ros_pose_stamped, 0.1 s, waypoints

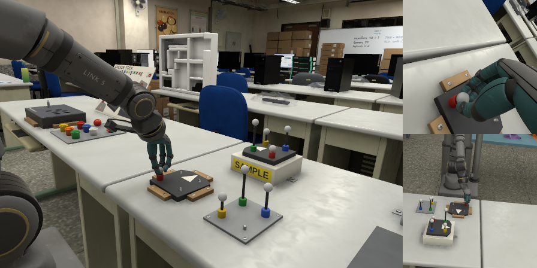R 409 104 47, -1 0 -100, 92 39 -1, 11, tips 12 28 104, 18 53 105, 3 50 105. Base. Camera 34 -434 326, 67 69 -28, 72 -69 2
pose: {position: {x: 0.4091, y: 0.1039, z: 0.0469}, orientation: {x: -0.553, y: -0.833, z: 0.005, w: 0.005}}
gripper: {position: 0.0110}
thumb: {thumb_x: 0.0117, thumb_y: 0.0277, thumb_z: 0.1039}
index: {index_x: 0.0177, index_y: 0.0528, index_z: 0.1053}
middle: {middle_x: 0.0030, middle_y: 0.0498, middle_z: 0.1050}
base: {forward: 0.0000, left: 0.0000, turn_left: 0.000}

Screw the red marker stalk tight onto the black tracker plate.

pose: {position: {x: 0.4108, y: 0.1051, z: 0.0478}, orientation: {x: -0.721, y: -0.693, z: 0.001, w: 0.000}}
gripper: {position: 0.0000}
thumb: {thumb_x: 0.0140, thumb_y: 0.0389, thumb_z: 0.1010}
index: {index_x: 0.0170, index_y: 0.0433, index_z: 0.1023}
middle: {middle_x: 0.0034, middle_y: 0.0472, middle_z: 0.1038}
base: {forward: 0.0000, left: 0.0001, turn_left: 0.000}
